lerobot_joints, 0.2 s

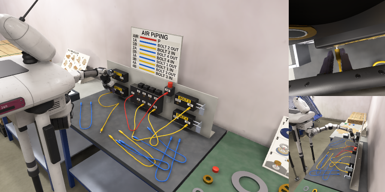R joints -58 99 110 54 -113 -54 10, 902 367 922, 44 1 -90, -1 -100 -1, 19. Torso joints 648. Base. Camera -150 -853 1705, 69 57 -46, 65 -76 4
{"j1.pos": -58.3, "j2.pos": 99.3, "j3.pos": 109.8, "j4.pos": 54.3, "j5.pos": -113.0, "j6.pos": -53.9, "j7.pos": 9.5, "grip.pos": 17, "t1.pos": 648.2, "forward.pos": 0.0, "left.pos": 0.0, "turn_left.pos": 0.0}

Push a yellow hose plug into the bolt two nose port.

{"j1.pos": -61.2, "j2.pos": 99.7, "j3.pos": 109.8, "j4.pos": 58.8, "j5.pos": -112.7, "j6.pos": -49.3, "j7.pos": 8.3, "grip.pos": 17, "t1.pos": 648.7, "forward.pos": -0.1, "left.pos": -0.1, "turn_left.pos": 0.0}
